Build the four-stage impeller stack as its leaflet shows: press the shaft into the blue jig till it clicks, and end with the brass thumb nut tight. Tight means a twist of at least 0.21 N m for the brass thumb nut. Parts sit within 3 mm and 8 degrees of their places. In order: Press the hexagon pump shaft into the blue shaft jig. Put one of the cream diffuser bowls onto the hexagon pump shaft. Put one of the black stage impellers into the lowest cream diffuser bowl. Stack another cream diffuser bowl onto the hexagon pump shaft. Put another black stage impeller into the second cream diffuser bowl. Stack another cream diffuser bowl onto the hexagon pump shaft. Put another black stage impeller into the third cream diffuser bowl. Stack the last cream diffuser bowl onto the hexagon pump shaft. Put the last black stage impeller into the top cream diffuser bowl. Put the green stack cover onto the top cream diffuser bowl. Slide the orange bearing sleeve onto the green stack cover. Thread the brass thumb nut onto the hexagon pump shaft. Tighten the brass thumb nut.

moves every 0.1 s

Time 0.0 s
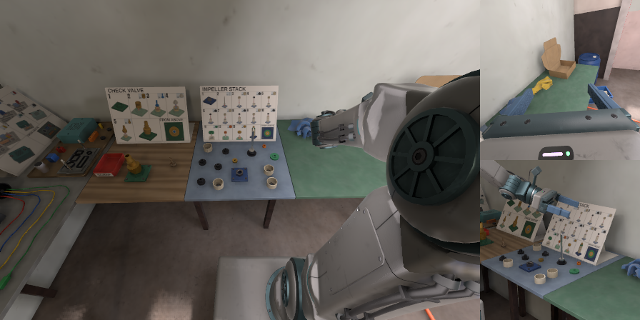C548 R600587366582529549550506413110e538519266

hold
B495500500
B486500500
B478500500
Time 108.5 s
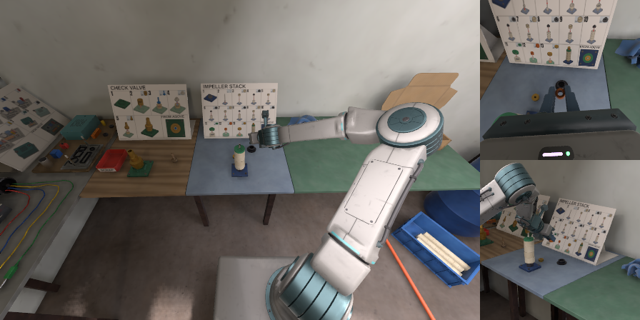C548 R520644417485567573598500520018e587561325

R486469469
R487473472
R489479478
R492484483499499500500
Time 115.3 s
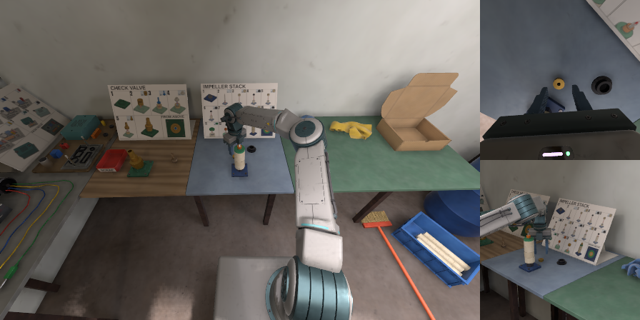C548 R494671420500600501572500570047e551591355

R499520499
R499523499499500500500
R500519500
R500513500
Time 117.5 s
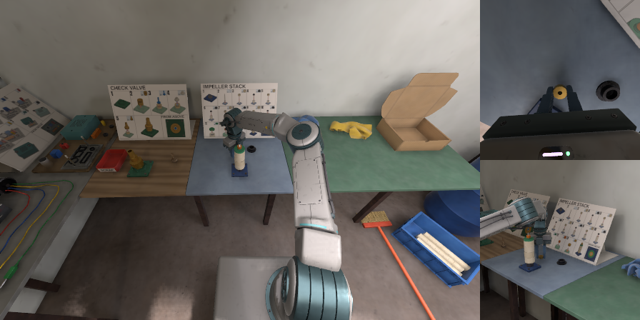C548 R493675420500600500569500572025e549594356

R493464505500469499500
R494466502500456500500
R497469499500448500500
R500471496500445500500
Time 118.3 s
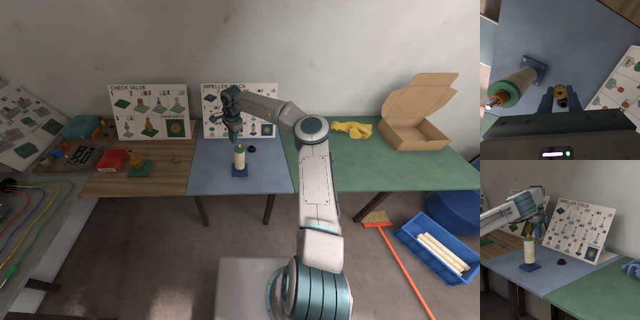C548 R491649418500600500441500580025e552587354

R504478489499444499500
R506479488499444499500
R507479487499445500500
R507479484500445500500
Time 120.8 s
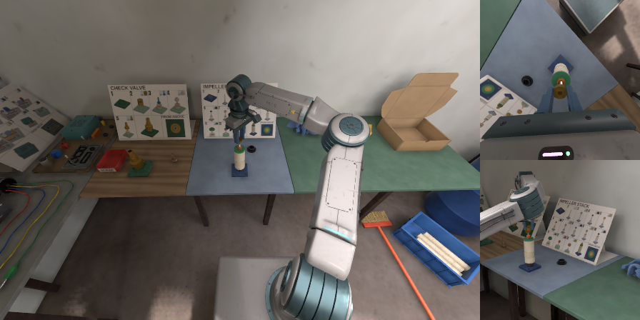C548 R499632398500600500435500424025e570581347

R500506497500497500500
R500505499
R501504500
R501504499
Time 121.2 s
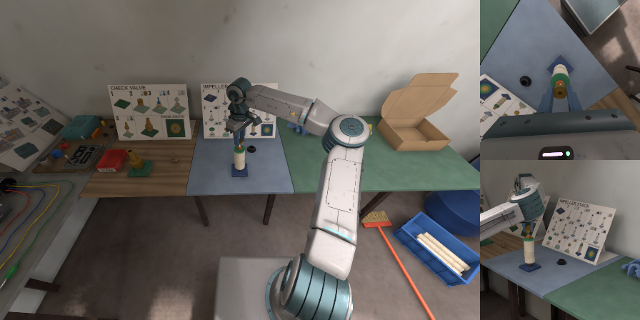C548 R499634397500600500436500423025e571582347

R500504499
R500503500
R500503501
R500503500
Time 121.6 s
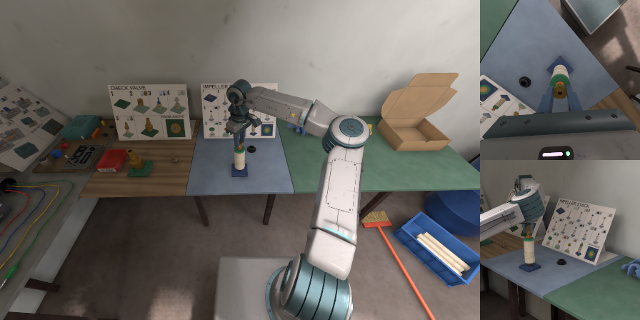C548 R499636397500600500436500423025e571583347

R500504500501500500500
R500504500
R500503500
hold
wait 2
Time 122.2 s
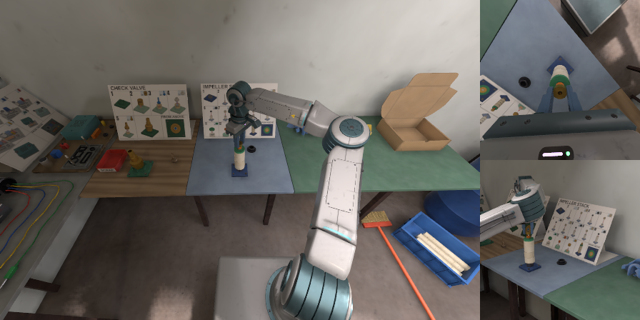C548 R499637397500600500436500423025e571583347

R500502501500514500500
R501503501500530500500
R501503500500543500500e499494498
R501503501500551501500
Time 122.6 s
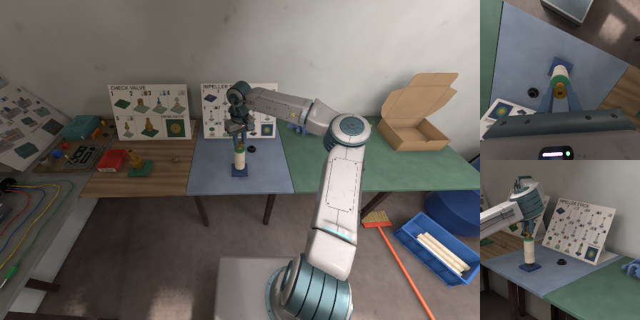C548 R499637397500600500409500459025e571581346

R500503501500555501500
R500503501500555501500
R500503501500555501500
R501503501500555501500e497488496
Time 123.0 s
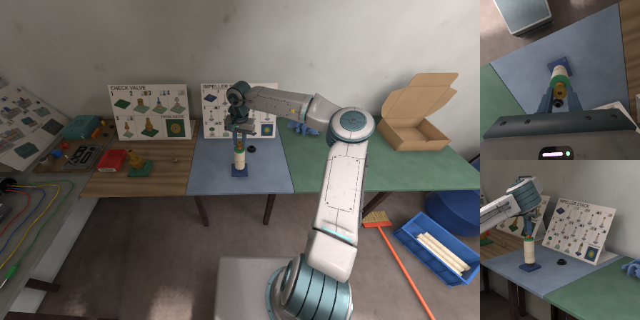C548 R499637397500600500407500537025e569575345

R501503501500555500500
R501503501500556501500
R501503501500556501500
R501503501500555500500e495488495
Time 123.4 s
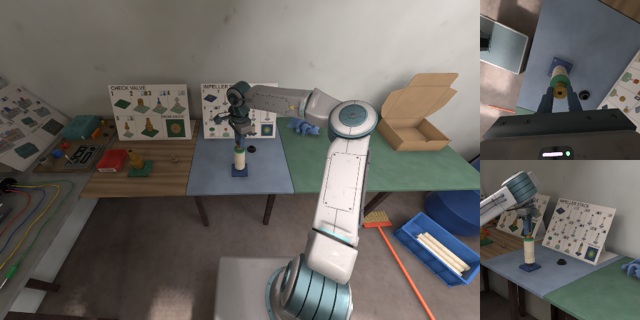C548 R499637397500600500462500593025e567569342

R501503501501555500500
R501503501501555500500
R501504501500555500500
R501504500500555501500
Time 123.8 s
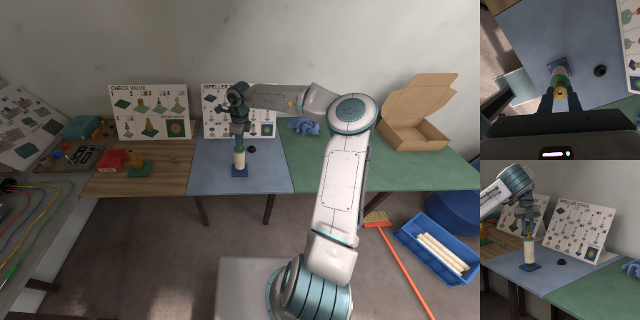C548 R499637397500600500540500592025e564564340

R501504500501556500500
R501504500500556500500
R501504500500555500500
R501504500500555500500
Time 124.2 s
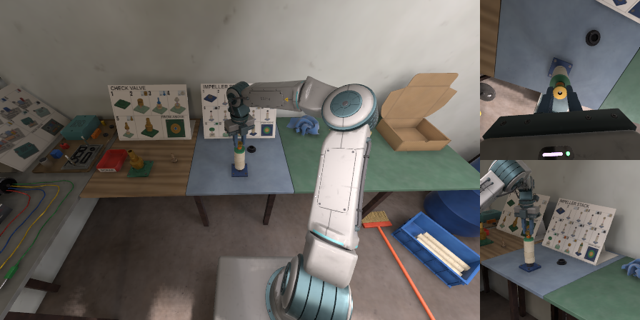C548 R499637397500600500593500536025e559557336

R501504500500555500500
R501504500500555500500e488490493
R501504500500555500500e488490494
R501504500500556500500e487490493
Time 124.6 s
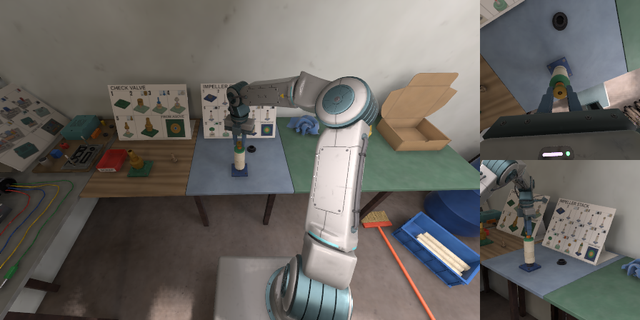C548 R499637397500600500591500458025e553552333

R501504500500556500500
R501504500500555500500
R501504500500555500500
R501504500500555500500e492495497
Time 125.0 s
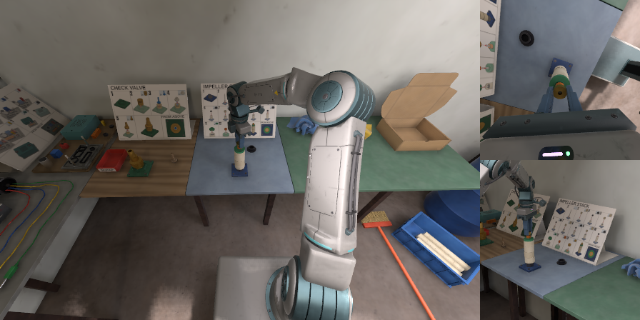C548 R499637397500600500533500405025e547547331

R501505500500555500500e494496498
R501505500501556501500e491495496
R500505500501556500500
R501505500500553500500
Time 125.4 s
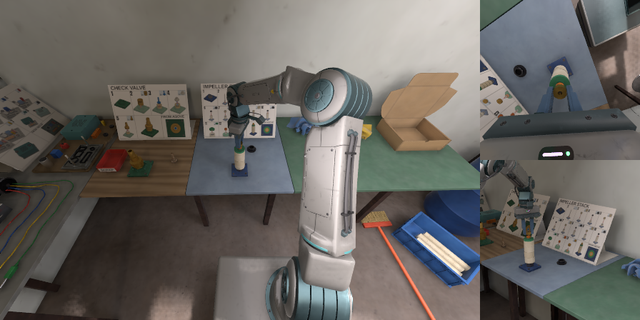C548 R499637397500600500455500411025e543545329

R501505500500543500500
R501505500500530500500
R501505500500516500500
R501505500500506500500
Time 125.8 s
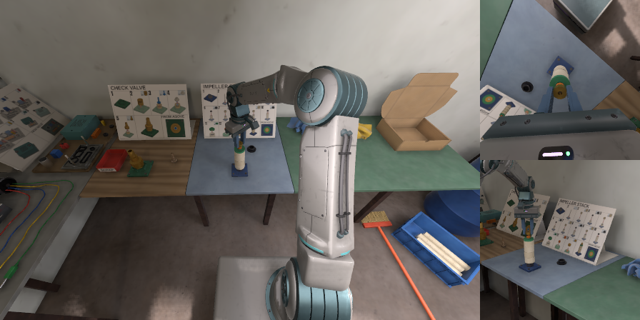C548 R499637397500600500426500433025e539543327

hold
R501505500500501500500
hold
R501505500500500500515
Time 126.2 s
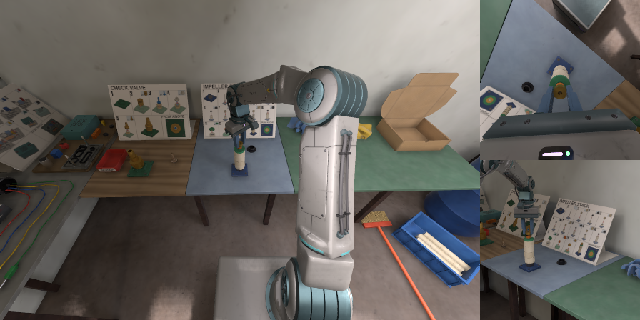C548 R499637397500600500425500434025e539543327

R501505500500500500514
hold
hold
R500499500500498500500
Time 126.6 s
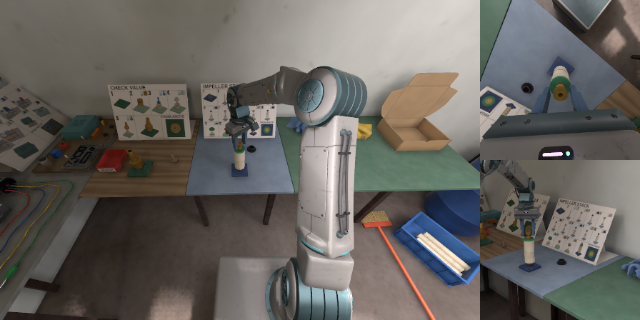C548 R500638397500600500425500433039e539543327

R500499500500486500500
R500499500500471500500
R500499500500458500500
R500499500500450500500
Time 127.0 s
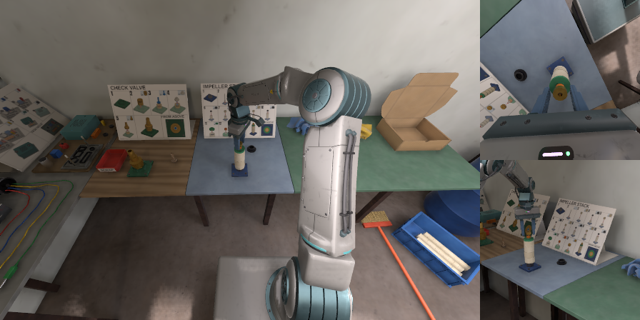C548 R500637397500600500464500407039e542544328

R500499500500446500500
R500499500500445499500
R500499501500446499500
R500499501500446500500e517511508
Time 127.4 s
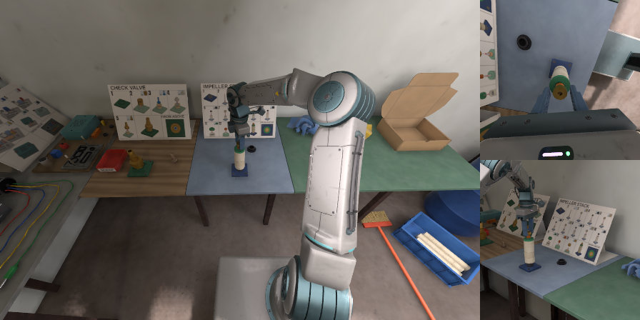C548 R500637397500600500541500409039e548548331

R500499500500446500500
R500499500500445500500
R500500500500445499500
R500500500500446500500
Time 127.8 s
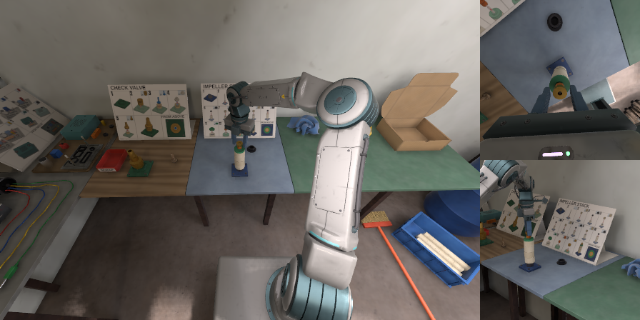C548 R500637397500600500591500458039e555552334

R500500500500446500500
R500500500500446500500e515515509
R500500500500445499500
R501500500500445499500
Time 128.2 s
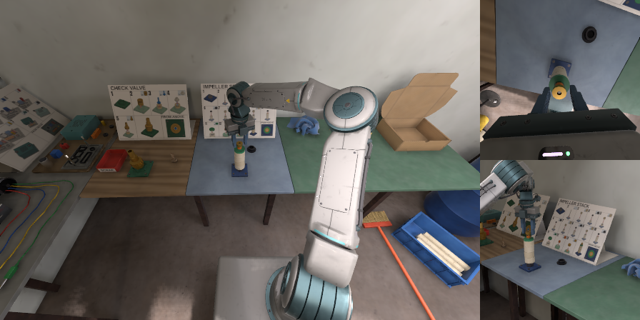C548 R500637397500600500589499545039e560558337

R500500499500446500500
R499500500500446500500
R500501500500446500500
R500500500500446499500e509519509
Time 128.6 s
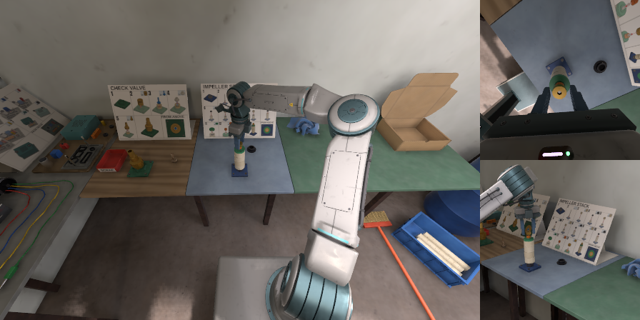C548 R500637397500600500531500595039e565564340

R500500500500445499500
R500500500499445500500
R500500500499446500500
R500500500500446499500
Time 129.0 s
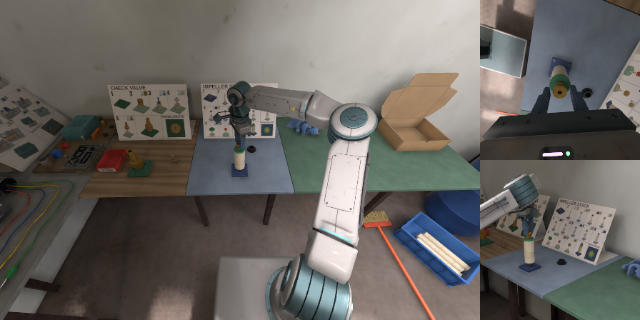C548 R500637397500600500462500592039e568572343

R500500500500445499500
R500500500500445499500e505516506
R500500500500446500500
R500500500500446500500
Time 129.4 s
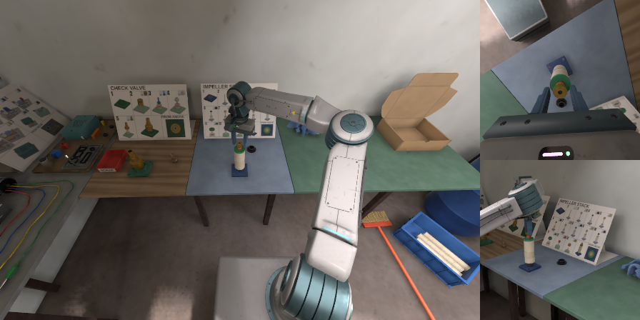C548 R499637397500600500404500528039e570578345

R500500500500446499500
R500501500500446499500e502515505
R500500500500445500500
R500500500500447500500
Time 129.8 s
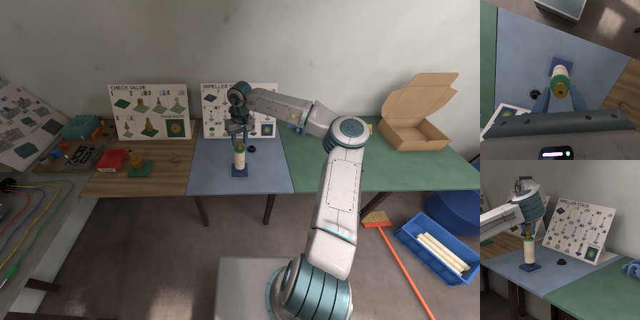C548 R500637397500600500413500450039e571584347

R500500500500458499500
R500500499500471499500
R500500500500484500500
hold
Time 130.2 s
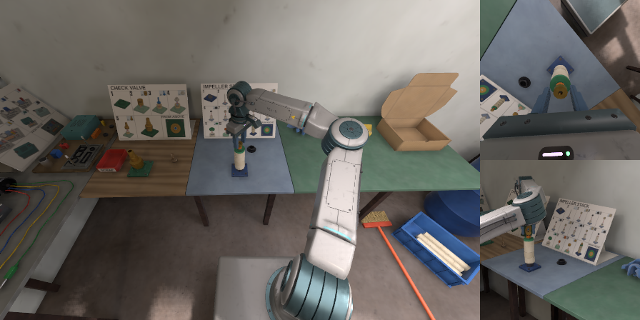C548 R499637397500600500437500422039e572586348

hold
R500500500500501499461
hold
R500500500500500500500
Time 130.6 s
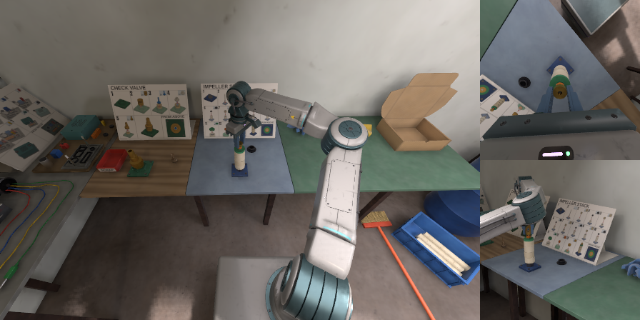C548 R499637397501600500437500422026e571585348

hold
R501500501500502500500
R501500501500514500500e500500500
R501500501500529500500
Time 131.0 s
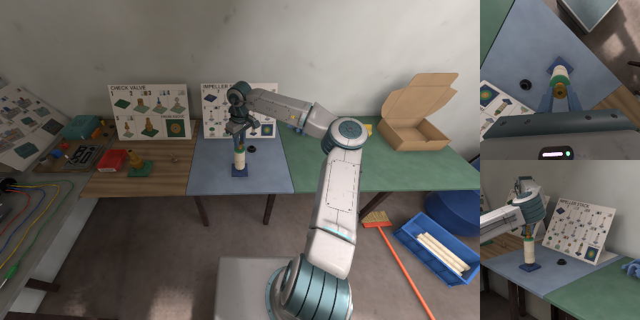C548 R499637397500600500427500431025e571585348

R500500501501542500500
R500500501501550500500
R501501501500554501500e500490496
R501501501501555501500
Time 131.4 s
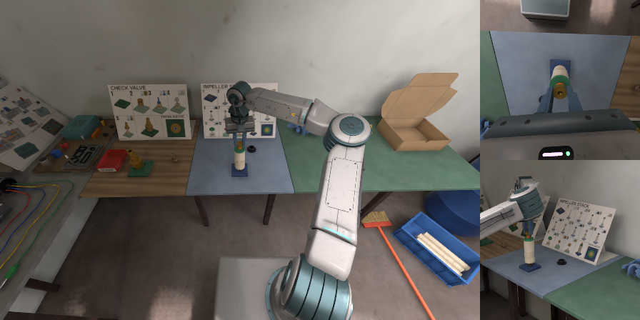C548 R499637397500600500400500496025e571581346

R501501501501555500500
R501501501500555500500e497488496
R501501501500555501500
R501501501501555501500
